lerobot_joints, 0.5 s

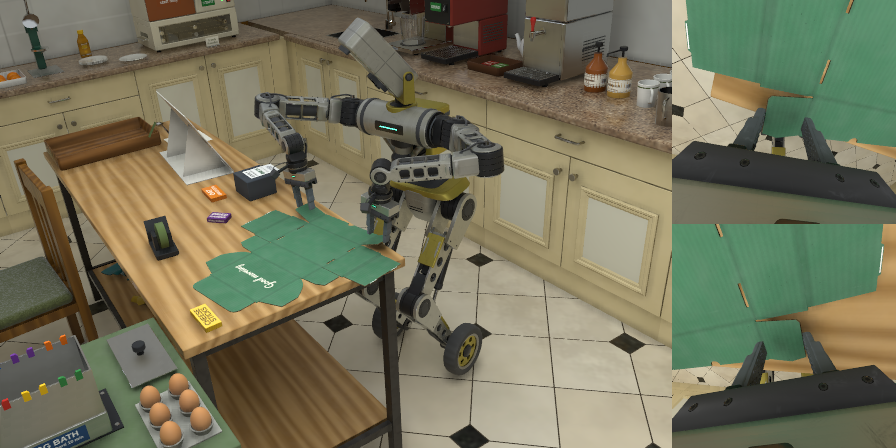R joints 104 45 -106 115 -81 73 -109, 393 -134 843, 1 14 -99, -5 -99 -14, 52. L joints 100 54 -102 112 -81 78 -126, 410 192 843, 0 -13 -99, -4 -99 13, 51. Torso joints 291. Base. Camera 1684 1322 1781, -62 -63 -46, -68 73 -8
{"right_j1.pos": 104.4, "right_j2.pos": 45.0, "right_j3.pos": -106.1, "right_j4.pos": 115.4, "right_j5.pos": -80.7, "right_j6.pos": 73.0, "right_j7.pos": -109.1, "right_grip.pos": 47, "left_j1.pos": 100.4, "left_j2.pos": 53.5, "left_j3.pos": -101.8, "left_j4.pos": 111.9, "left_j5.pos": -81.3, "left_j6.pos": 78.5, "left_j7.pos": -125.6, "left_grip.pos": 47, "t1.pos": 291.0, "forward.pos": 0.0, "left.pos": 0.0, "turn_left.pos": 0.0}

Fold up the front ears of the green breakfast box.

{"right_j1.pos": 102.5, "right_j2.pos": 50.3, "right_j3.pos": -104.9, "right_j4.pos": 116.7, "right_j5.pos": -79.9, "right_j6.pos": 69.5, "right_j7.pos": -113.4, "right_grip.pos": 45, "left_j1.pos": 98.3, "left_j2.pos": 57.9, "left_j3.pos": -100.3, "left_j4.pos": 111.6, "left_j5.pos": -78.7, "left_j6.pos": 75.4, "left_j7.pos": -131.0, "left_grip.pos": 45, "t1.pos": 290.7, "forward.pos": -0.2, "left.pos": 0.0, "turn_left.pos": 0.0}
